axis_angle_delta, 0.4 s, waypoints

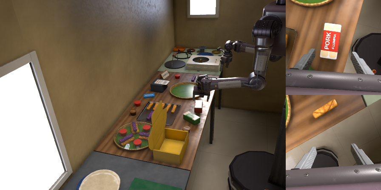R 491 -280 949, 16 -3 -99, -12 -99 1, 82. L 446 217 908, 24 -31 -92, -88 -47 -6, 86. Base. Camera -306 1673 1853, 59 -66 -48, -78 -62 -9

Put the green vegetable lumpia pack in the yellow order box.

right position: 0.0 -0.1 -0.1; rotation: 0.98 -0.21 -0.01 0.1
left position: 2.2 -1.1 -3.1; rotation: -0.21 0.70 -0.69 5.0
